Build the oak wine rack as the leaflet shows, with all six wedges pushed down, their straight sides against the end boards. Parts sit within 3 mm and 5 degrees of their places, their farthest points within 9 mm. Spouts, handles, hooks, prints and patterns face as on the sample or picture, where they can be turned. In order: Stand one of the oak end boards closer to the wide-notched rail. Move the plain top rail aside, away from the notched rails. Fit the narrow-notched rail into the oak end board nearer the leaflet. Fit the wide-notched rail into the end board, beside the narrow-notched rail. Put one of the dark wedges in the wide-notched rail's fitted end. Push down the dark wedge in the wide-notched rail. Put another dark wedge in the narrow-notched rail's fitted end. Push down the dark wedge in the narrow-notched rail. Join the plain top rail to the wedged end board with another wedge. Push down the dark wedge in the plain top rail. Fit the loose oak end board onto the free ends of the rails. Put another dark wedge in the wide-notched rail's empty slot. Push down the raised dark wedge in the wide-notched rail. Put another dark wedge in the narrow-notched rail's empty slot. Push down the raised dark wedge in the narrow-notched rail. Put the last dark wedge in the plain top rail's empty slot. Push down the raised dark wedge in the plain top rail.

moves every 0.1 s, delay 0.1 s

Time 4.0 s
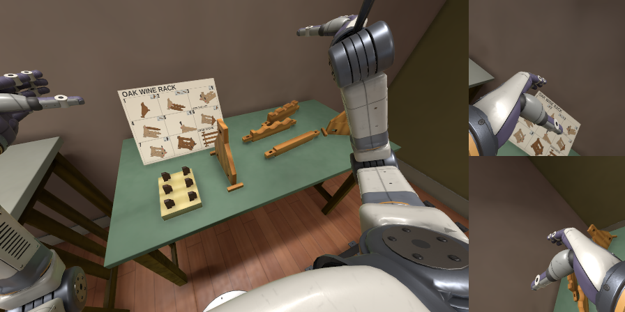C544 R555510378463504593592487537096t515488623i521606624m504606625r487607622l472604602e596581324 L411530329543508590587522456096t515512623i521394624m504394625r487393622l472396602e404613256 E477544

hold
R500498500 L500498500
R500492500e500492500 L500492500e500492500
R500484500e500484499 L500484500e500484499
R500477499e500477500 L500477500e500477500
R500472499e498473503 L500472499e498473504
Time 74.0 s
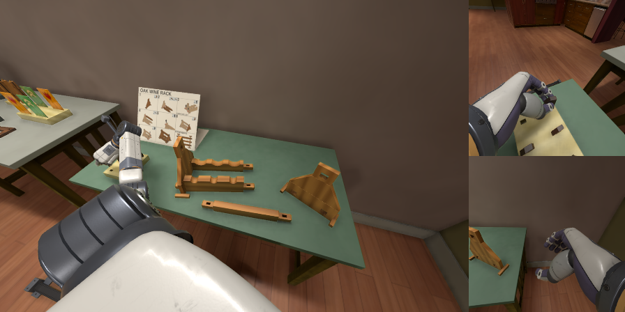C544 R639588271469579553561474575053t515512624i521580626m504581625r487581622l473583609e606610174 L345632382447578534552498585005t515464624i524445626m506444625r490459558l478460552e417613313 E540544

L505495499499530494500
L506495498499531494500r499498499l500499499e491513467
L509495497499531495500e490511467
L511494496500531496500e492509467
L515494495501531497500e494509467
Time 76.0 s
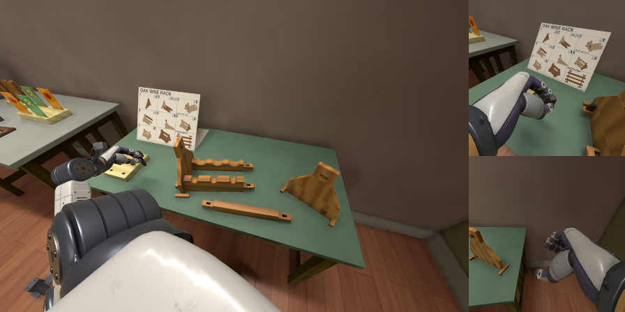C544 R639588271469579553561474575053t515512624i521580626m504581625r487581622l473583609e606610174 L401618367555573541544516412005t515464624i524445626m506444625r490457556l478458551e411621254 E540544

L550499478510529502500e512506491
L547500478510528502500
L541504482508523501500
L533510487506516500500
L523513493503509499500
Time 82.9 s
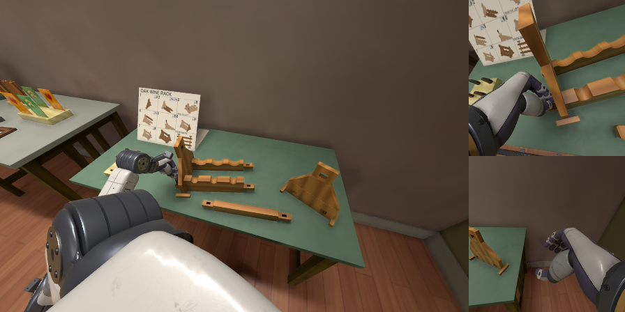C544 R639588271469579553561474575053t515512624i521580626m504581625r487581622l473583609e606610175 L434638361529596494511491401000t516459624i524452625m506453624r490459557l479460552e404617263 E540544

L500522498t500487496i498506498m500503499r499498499
L500522498t500493498i498504499m500501500r500499501l500499500
Lr500500502l501500502
hold
Lr500501503l501501503
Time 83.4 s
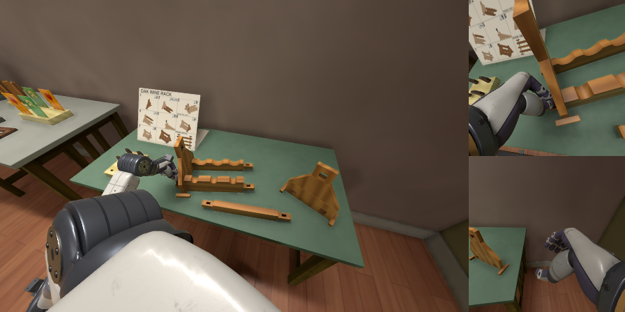C544 R639588272469579553561474575053t515512624i521580626m504581625r487581622l473583609e606610175 L434640361529596495511492401000t516459624i524452625m506453624r490458557l479459552e404618263 E540544

Lt500491497
hold
L500515499t500492497i499503499m500499500
L499507500t499501499i501494501m500492501r500500502l500500502
L496498502t499511500i501487501m500488501l501502503
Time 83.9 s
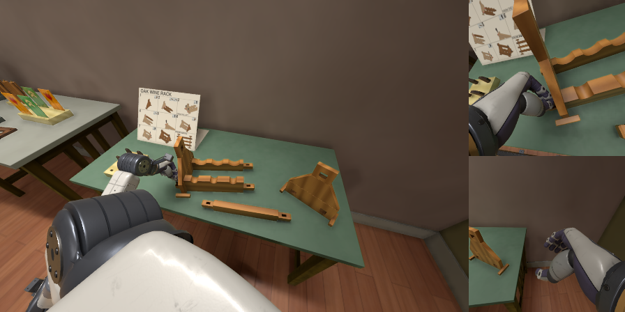C544 R639588271469579553561474575053t515512624i521580626m504581625r487581622l473583609e606610175 L434640360529596494511490401000t516459624i524452625m506451624r490459560l479460555e404617263 E540544

L492488502t499514500i501483501m500485501l501502503
L488476502t500513501i501480500m500486501r500500502l500501503
L488465501t500507501i499489499m500491501r500500502
L490456501i499496499
L493446501m500499500r500500502l500500501
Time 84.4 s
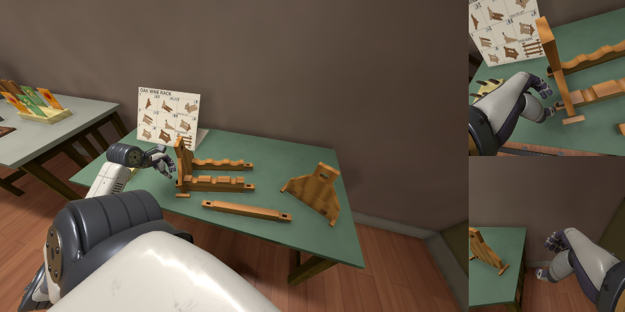C544 R639588271469579553561474575053t515512624i521580626m504581625r487581622l473583609e606610174 L430627360529596493511489401027t515474625i524432625m506433625r490459564l479461559e399613267 E540544

L496439501t500499500
L500436500r500501501
L505439500r500501501
L507445500e484471532
L506456500e483469523
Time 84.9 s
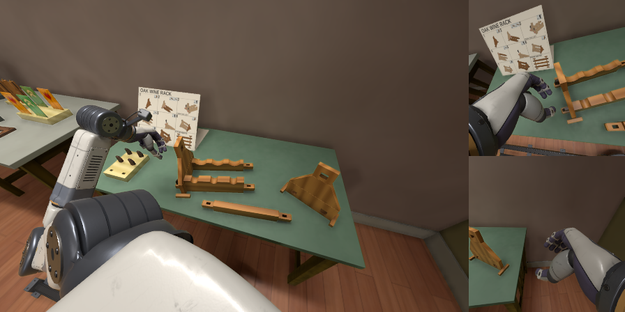C544 R639588271469579553561474575053t515512624i521580626m504581625r487581622l473583609e606610174 L430596360529596493511489401026t515473625i524432625m506433625r490460566l478461559e391602283 E540544

L504469500e488476516
L502483499
L500493500
hold
hold
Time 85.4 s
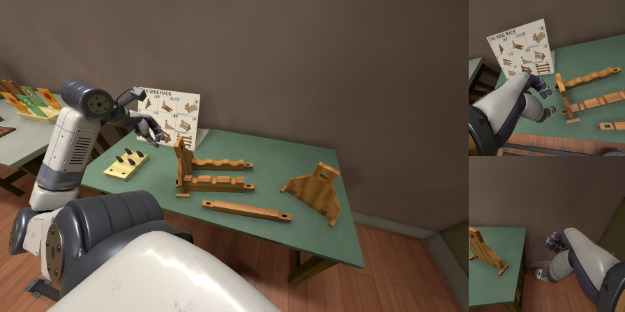C544 R639588271469579553561474575053t515512624i521580626m504581625r487581622l473583609e606610174 L431587360529596493511489401026t515473625i524432625m506433625r490460566l478461559e388595288 E540544

hold
L500500500
B500500501
B500501509
B499503523
B498505540
B497507553
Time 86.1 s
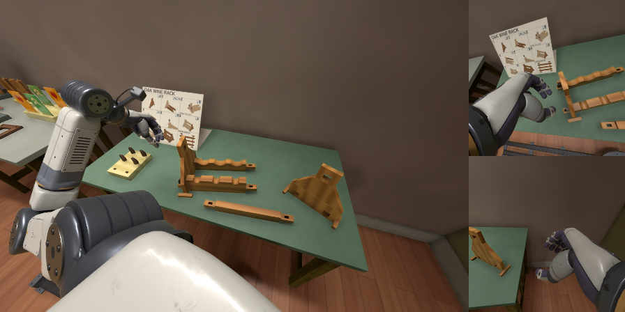C544 R639588271469579553561474575053t515512624i521580626m504581625r487581622l473583609e606610176 L431587360528596493511489401026t515473625i524432625m506433625r490460566l478461559e386595286 E540544

B497508563
B497508569
B498508568
B499508563
B499507555
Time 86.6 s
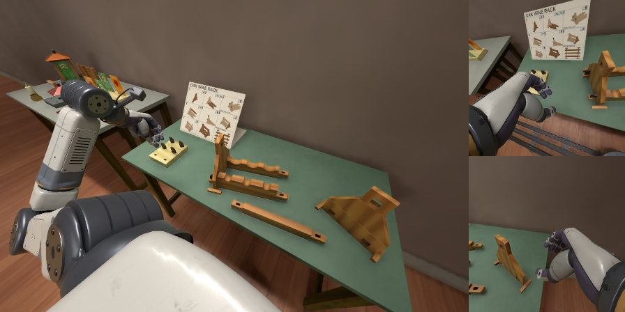C544 R639588271469579553561474575053t515512624i521580626m504581625r487581622l473583609e607610177 L431587360529595493511489401026t515473625i524432625m506433625r490460566l478461559e387595286 E540544

B499505544
B499503528
B500501511
hold
hold
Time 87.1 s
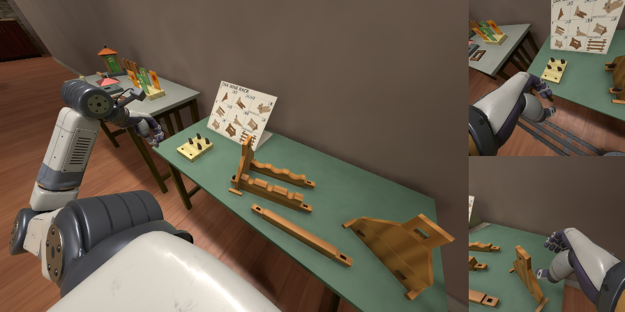C544 R639588271469579553561474575053t515512624i521580626m504581625r487581622l473583609e607610174 L431587360529595493511489401026t515473625i524432625m506433625r490460566l478461559e389595288 E540544

hold
hold
hold
hold
hold
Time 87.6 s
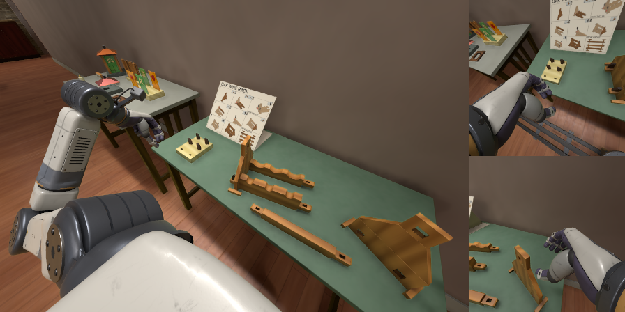C544 R639588271469579553561474575053t515512624i521580626m504581625r487581622l473583609e607610174 L431587360529596493511489401026t515473625i524432625m506433625r490460566l478461559e389595288 E540544

hold
hold
R492499502t500502500i500499500r500498500l500499500 L499505505501496499500
R483498505499499501500t500506500i500497500m500498500 L498510511502492498500
R469499509499499502500t500501500i500499500m501500500r500499500 L497517519503485496500
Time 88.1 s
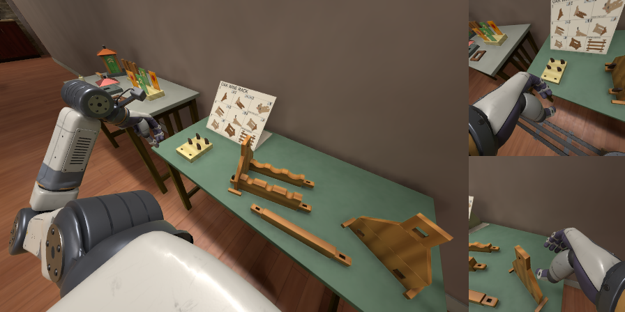C544 R637588272469579553561474575052t515513624i521580626m504581625r487581622l473583609e606610174 L431588362530595494514490402026t515473625i524432625m506433625r490460566l478461559e389596287 E540544

R459500512498499502500m500499500 L496523526504480495500
R448505516498498503500t500499500 L497531533505474493500
R444510519497497503500m500499500 L498534537506471493500
R443517521497497504500e490515514 L500536539506470493500
R446523522497497505500 L502536539506469493500
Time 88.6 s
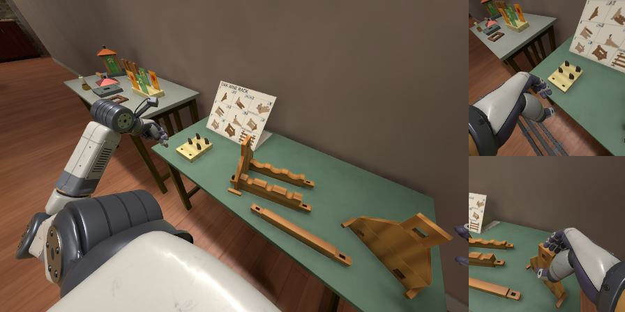C544 R614591279464580548560480578050t515514624i521579626m504580625r487580622l473582609e603615177 L430602377537592515551493414026t515473625i524432625m506433625r490460566l478461559e393602287 E540544

R450530524497497505500 L505536538506469494500
R454536525497496504500 L508534538506469494500e516509525
R458541527497496504500 L511532538505469495500e519508532
R462544528497497505500 L513530536505468495500e524509537
R464546528497497505500 L515527534505468496500
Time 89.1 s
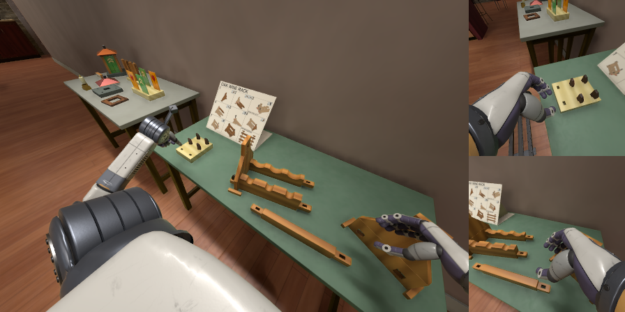C544 R589608291455579542556489582050t515515624i521579626m504579625r487580622l473582609e593625186 L433619398531585542587492451026t515473625i524432625m506433625r490460566l478461559e401607300 E540544

R465547527497497504500 L516524533505468497500
R464547524497497504500 L516520531506468499500
R464545521497497504500 L517516527506469499500
R464541517498498503500 L517512524506469500500
R468534512499498502500 L517509521505469500500
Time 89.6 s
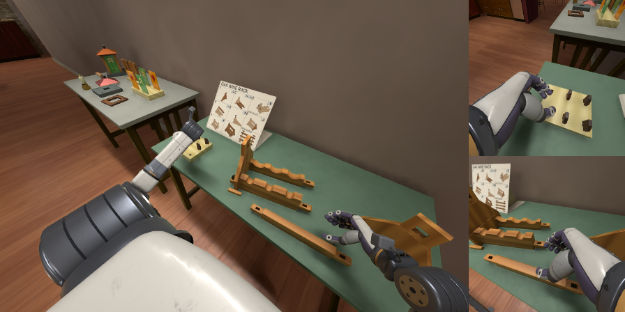C544 R571631303447577535552498585050t515515624i521579626m504579625r487580622l473582609e579633191 L440629414505579561600491504026t515473625i524432625m506433625r490460566l478461559e424613319 E540544

R476524507499499502500 L516507517505469501500
R484516504 L515506514506469501500
R492508502 L515504510505469502500e562492524
L515504505504469502500e567489521
R500500500 L516505500503472502500e564486516
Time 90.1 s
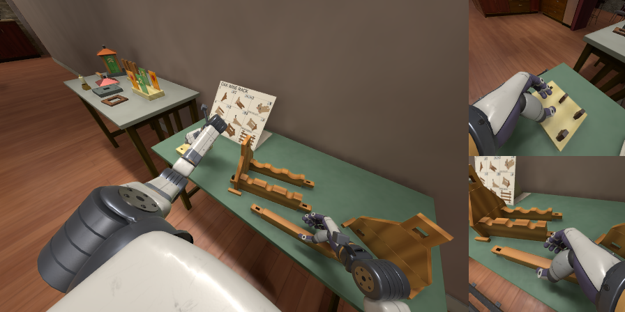C544 R561640306445577533551500586050t515515624i521579626m504579625r487580622l473582609e573635191 L446632421469574560583490555026t515473625i524432625m506433625r490460566l478461559e455611333 E540544

L515506497502477502500e552484513
L511508497501484501500e536486509
L506510497500491501500e521491505
L503509498500496500500
hold
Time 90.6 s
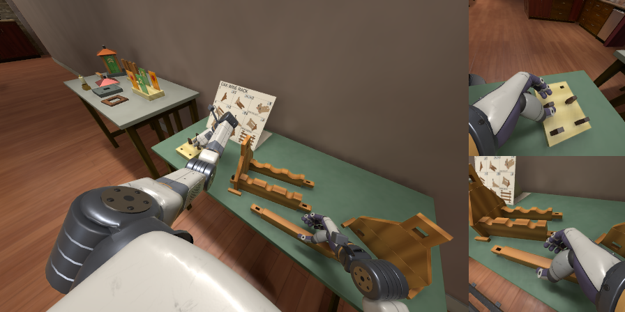C544 R561640306445577533551500586050t515515624i521579626m504579625r487580622l473582609e573635191 L450636420450571549563491577026t515473625i524432625m506433625r490460566l478461559e472605337 E540544

hold
L499500500500500500500
hold
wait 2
L499505501
L497510502500499501500
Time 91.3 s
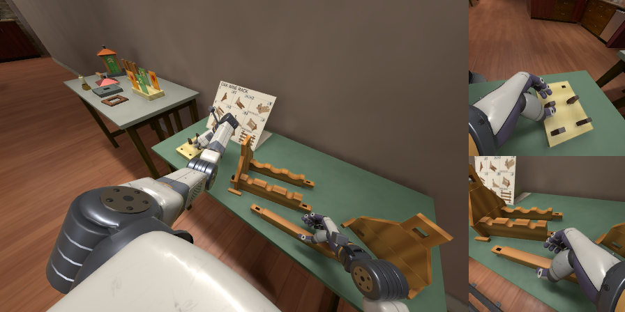C544 R561640306445577533551500586050t515515624i521579626m504579625r487580622l473582609e573635191 L451637420450571549563490577026t515473625i524432625m506433625r490460566l478461559e472605337 E540544

L496515503e507495503
L496516503499499501500e508494503
L498515502
L499511501t500494500i500504501m500505500
L500506501
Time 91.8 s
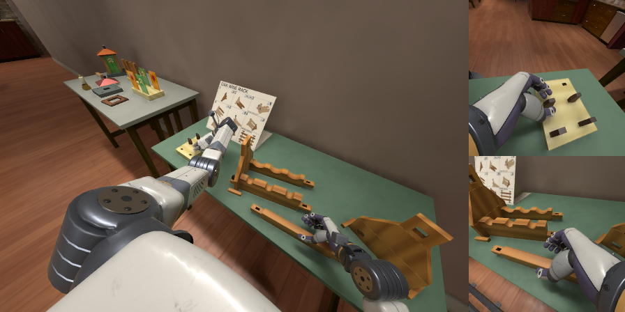C544 R561640306445577533551500586050t515515624i521579626m504579625r487580622l473582609e573635191 L449644421448571548562492578026t515473625i524433625m506433625r490460566l478461559e474602339 E540544

Lt500494500i500505500m500505500
L500500500t500494500i500507500m500505500
Lt500495500i500507500m500505500
Lt500495500i500506500m500505500
Lt500494500i500507500m500505500
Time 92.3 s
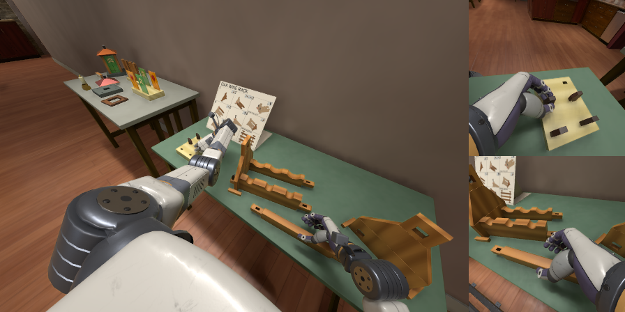C544 R561640306445577533551500586050t515515624i521579626m504579625r487580622l473582609e573635191 L449645421449571548562492578009t515464625i524441626m506441626r490460566l478461559e474602339 E540544

Lt500496498i500503499m500502499
Lt501488495i499506497m500504497r500500498l501499498
Lt502480492i498509496m499508496r500500497
L500499500t502478492i497510496m499509496l501500497
L500491500t502480492r500500497l501500497
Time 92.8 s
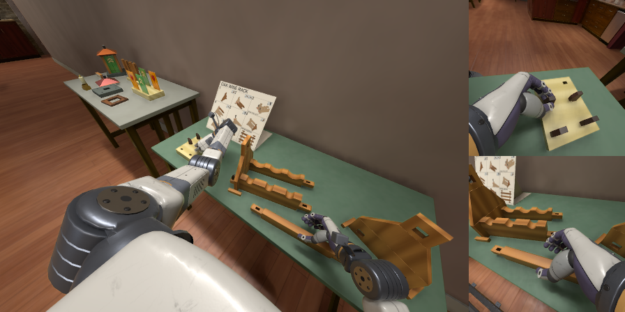C544 R561640306445577533551500586050t515515624i521579626m504579625r487580622l473582609e573635191 L449645421449571548562492578005t515463624i524444626m506442625r490460564l479460558e474602339 E540544

L501483500m500510495r500500497
L501474500r500500497l500500498e506502497
L500472500500501500500r500500497l500500498e510503495
L498478502501507499500e508512489
L494486503502514498500r500499497l500499498e501522482
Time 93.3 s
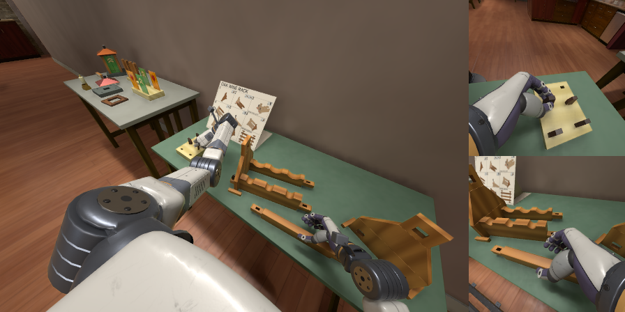C544 R561640306445577533551500586050t515515624i521579626m504579625r487580622l473582609e573635191 L449634421450571549563492577005t515462624i523443626m507442625r490460559l479461554e477605337 E540544

L492491503502522497500
L493491504502528498500
L497490503501531498500t503481493r499499499l500499499
L501489501501532499500
L506488500501533500500
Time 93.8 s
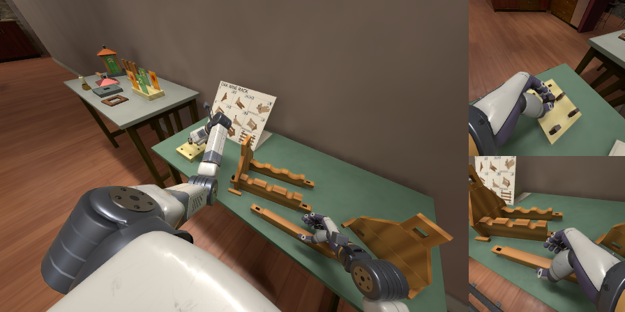C544 R561640306445577533551500586050t515515624i521579626m504579625r487580622l473582609e573635191 L448629423479572566589486543005t515462624i523443626m507442625r490459557l479459552e469620324 E540544

L509487499501533501500r500499499l500499499
L512485498501532502500e474514481
L514485497501532503500e472511483
L518484495502532503500e472509485
L520482494503532503500e472507487
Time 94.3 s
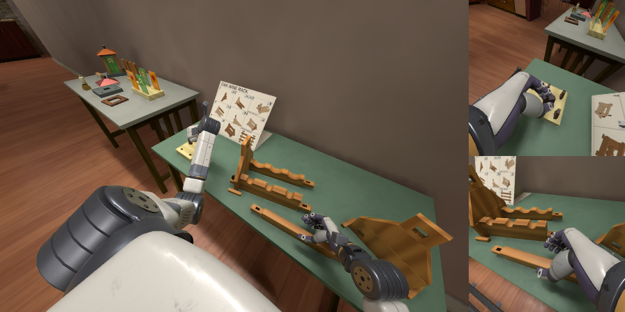C544 R561640306445577533551500586050t515515624i521579626m504579625r487580622l473582609e573635191 L455622423516571569599489488005t515462624i523443626m507443625r490458556l478458551e456627314 E540544

L522481492503532504500e472504489
L524480490504533504500e471501491
L526479488504533504500e471498493
L527478486505532504500e471496495
L528477484505532504500e471493498
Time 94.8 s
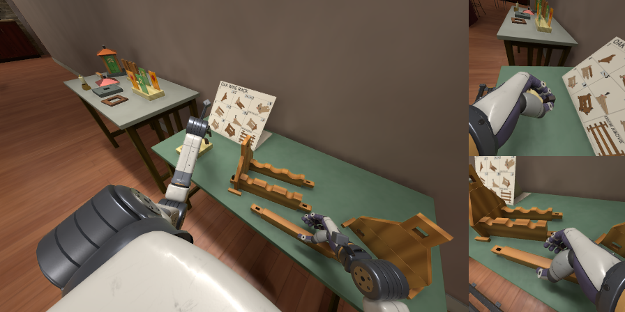C544 R561640306445577533551500586050t515515624i521579626m504579625r487580622l473582609e573635191 L468612417547569555577498436005t515462624i523443626m507443625r490458556l478458551e442627310 E540544

L530476481506532504500e471491500
L530474479506532503500
L530474476507533503500
L528473474507532503500
L527472471507532502500
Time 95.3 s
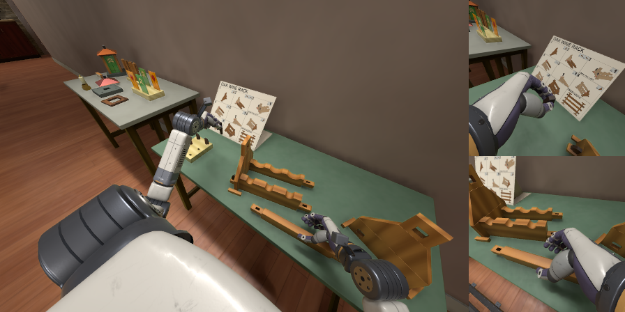C544 R561640306445577533551500586050t515515624i521579626m504579625r487580622l473582609e573635191 L484600406566569530531511406005t515462624i523443626m507443625r490458556l478458551e429622311 E540544

L526472468506532502500
L524471466506532502500
L521472466506530502500
L517475468506528501500
L514485473504522501500
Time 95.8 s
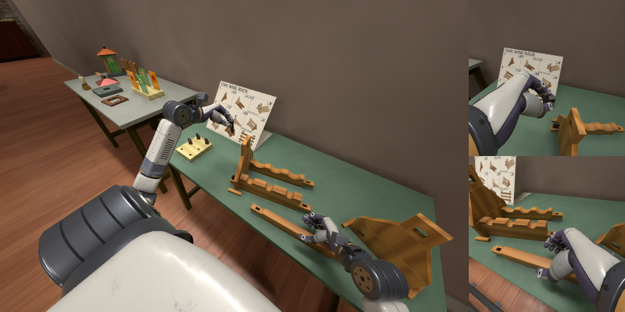C544 R561640306445577533551500586050t515515624i521579626m504579625r487580622l473582609e573635191 L497586388571570500478522405005t515462624i523443626m507443625r490458556l478458551e421614316 E540544

L512494479503516501500
L510505486501509500500
L508511493
L505510497
L502504500500500500500
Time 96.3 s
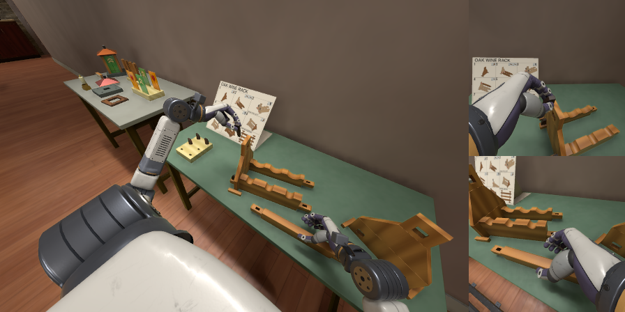C544 R561640306445577533551500586050t515515624i521579626m504579625r487580622l473582609e573635191 L502586379570571489460526412005t515462624i523443626m507443625r490458556l478458551e421614315 E540544

hold
hold
L500500500
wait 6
R499507501 L501500500
R497515502
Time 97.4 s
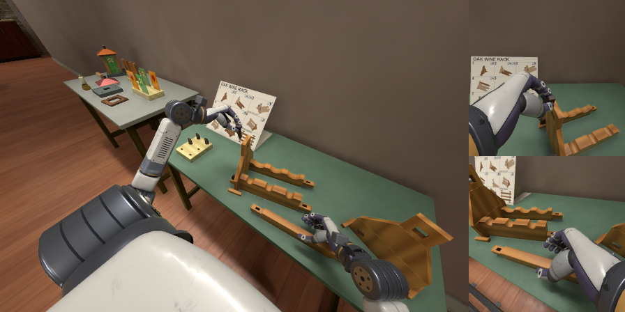C544 R561641306445577533551500586050t515515624i521579626m504579625r487580622l473582609e573635191 L502586379570571489460526412005t515462624i523443626m507443625r490458556l478458551e421614315 E540544

R495523503
R494525504500499500500
R494522504
R495517503
R497509502
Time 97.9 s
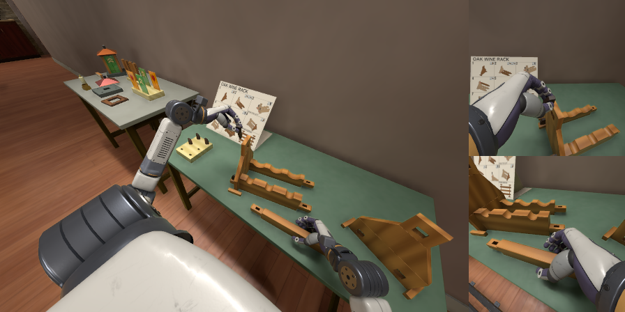C544 R558652308445577533551500586050t515515624i521579626m504579625r487580622l473582609e570636190 L502586379570571489460526412005t515462624i523443626m507443625r490458556l478458551e421614315 E540544

hold
R500500500
Rt500505500i500495500m500495500r500495500l500495500
hold
Ri500494500m500495500r500495500l500495500
Rt500504500i500494500m500495500r500494500l500495500
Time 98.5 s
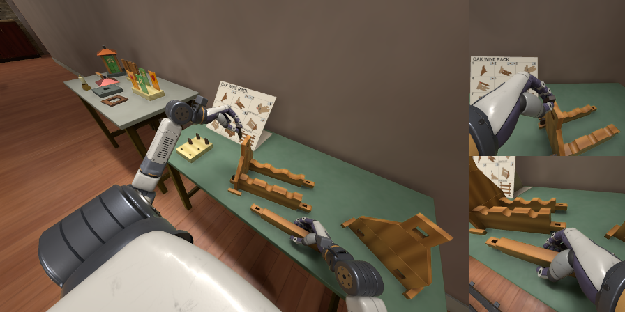C544 R558652308445577533551500586041t515519624i521575626m504575625r487576622l473578609e569636190 L502586379570571489460526412005t515462624i523443626m507443625r490458556l478458551e421614315 E540544

Rt500504500i500494500m500495500r500494500l500495500
Ri500494500m500495500r500494500l500495500
Rt500504500i500494500m500495500r500494500l500495500
Rt499504500i500494500m500495500r500494500l500495500
Rt499504500i500499500m500495500r500494500l500495500
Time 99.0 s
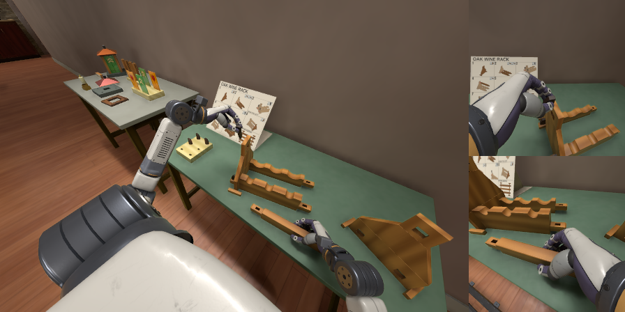C544 R558652308445577533551500586029t516524624i521567626m504568625r487567622l473570609e569636190 L502586379570571489460526412005t515462624i523443626m507443625r490458556l478458551e421614315 E540544

Rt499500500m500495500r500494500l500495500
Rt500501500i500498500m500499500r500499499l500494500
Rt501514497i499491498m500498499r500497499l500494500
Rt502527492i499485496m500496498r500496499
Rt503534488i499483494m500493497r501496499
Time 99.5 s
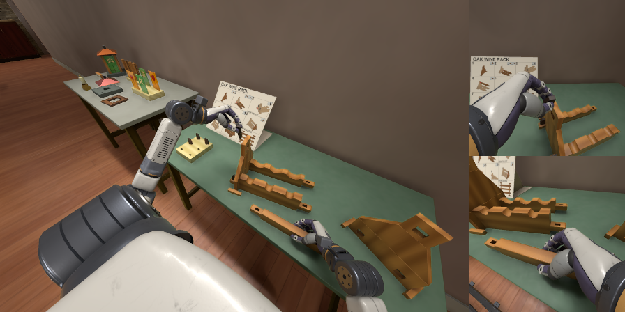C544 R558652308445577533551500586025t515524625i521564626m504564625r487563622l472562609e569636190 L502586379570571489460526412005t515462624i523443626m507443625r490458556l478458551e421614315 E540544

R500499500t503532488i499483494m500493497r501495499l501498499
R500493500t503532488i499481493m500492497r501495498
R500484501t502532488
R499473506l500499500
R497465511500499500500
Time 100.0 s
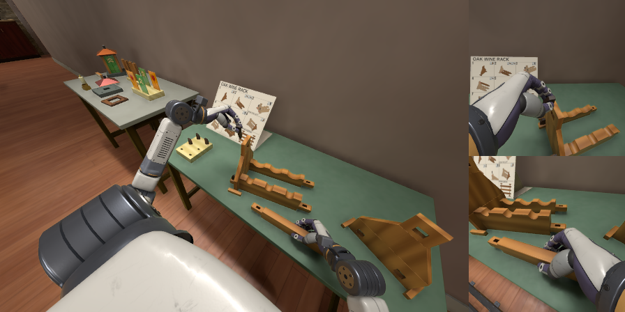C544 R558649308445577532551500586023t516526624i521564626m504563625r488562622l473560609e570636192 L502586379570571489460526412005t515462624i523443626m507443625r490458556l478458551e421614315 E540544

R497457519500498500500
R499453526500497500500
R503454535500496500500e528486553
R506457542500495501500e540476555
R509463548500495500500e547465554 L500500500
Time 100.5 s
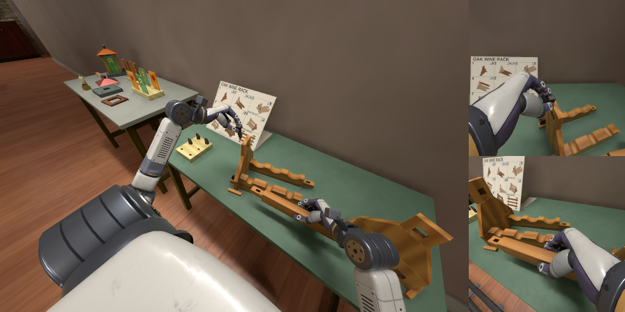C544 R558627321443577530547500589023t516526624i521564626m504563625r488562622l472560609e581630215 L502586379570571489460526412005t515462624i523443626m507443625r490458556l478458551e421614315 E540544

R511470551500496500500e541461551
R511473553500497500500t500532488r500497499e536457549 Lt504482493i499510496m499510495r500499500
R509475552500497500500e529455546
R509477546501497500500e518461540
R508481538501498500500e505472533
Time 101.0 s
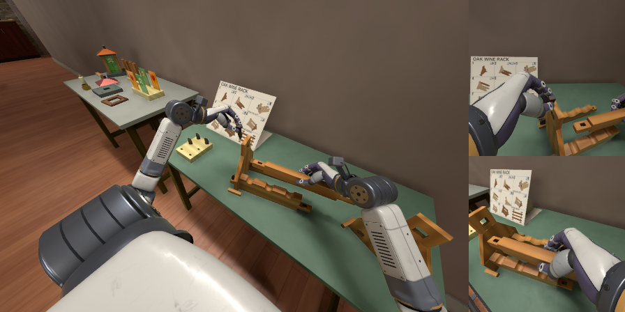C544 R562613346441577525540501592023t516526624i521564626m504564625r487562622l472561609e597610239 L502586379569571489460526412005t516462624i524443626m507443625r490457556l478458551e421614315 E540544

R502486527
R495490518500499500500
R489495511
R488498508
R492500504501501500500
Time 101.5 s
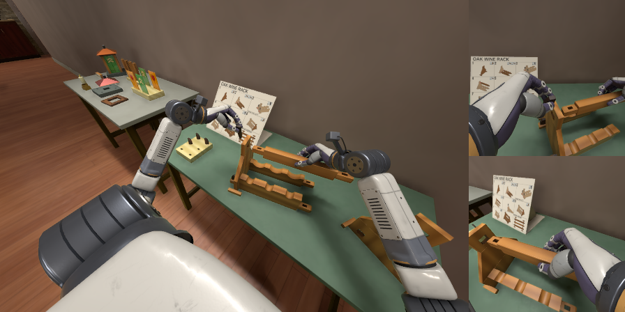C544 R561608357440577524538501593023t516526624i521564626m504564625r487562622l472561609e594604248 L502586379569571489460526412005t516462624i524443626m507443625r490457556l478458551e421614315 E540544

hold
hold
hold
Rt499532488
hold
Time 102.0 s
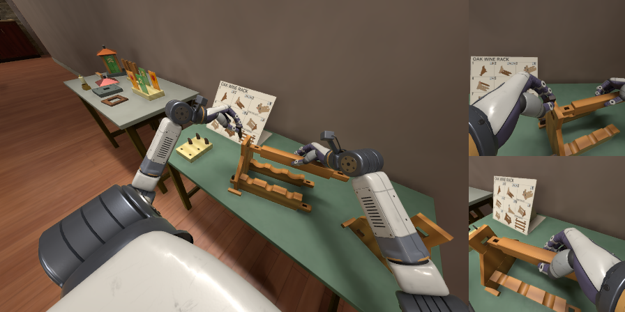C544 R559608358440576525538500592023t515526624i521564626m504564625r487562622l472561609e594605248 L502586379570571489460526412005t516462624i524443626m507443625r490457556l478458551e421614315 E540544

hold
R499499500501498500500
R499498501502497500500
R500498501502497500500
R500499501502497500500
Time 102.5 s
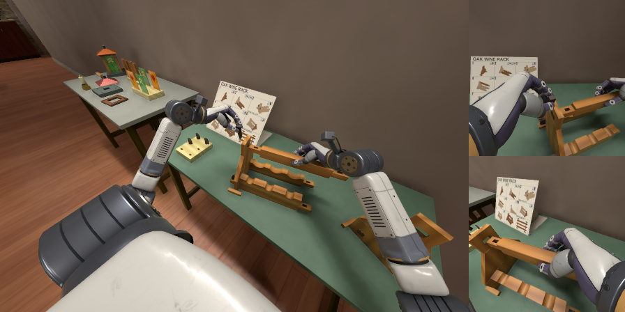C544 R559607358440576524536498593023t515526624i520564626m504564625r487563622l472561609e594604248 L502586379570571489460526412005t516462624i524443626m507443625r490457556l478458551e421614315 E540544

R498500502
R495500502
R493499503
R493499503
R494499503
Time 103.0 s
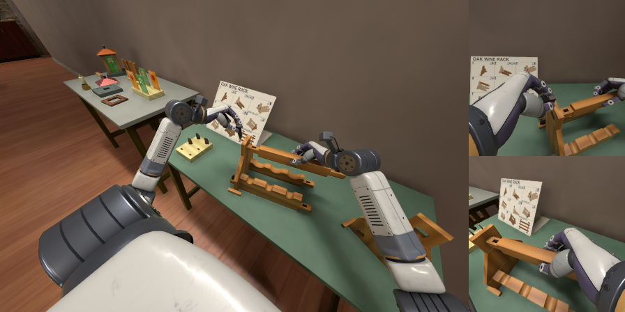C544 R557608360439576524534497594023t514526624i520564626m504564625r487563622l472561609e593604249 L502586379570571489460526412005t516462624i524443626m507443625r490457556l478458551e421614315 E540544

R493499502
hold
hold
R498499500
Lt502482493
hold
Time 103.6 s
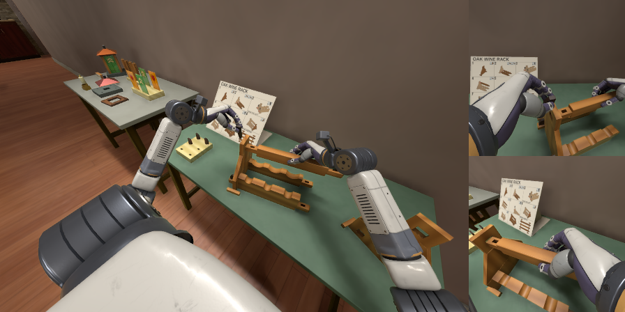C544 R556608360439576524534497594023t514526624i520564626m504564625r487563622l472561609e592604250 L502586379569571489460526412005t516462624i524443626m507443625r490457556l478458551e421614315 E540544

hold
R501499498499501501500
R503498496499502501500
R501498498
R498499500
R495500502
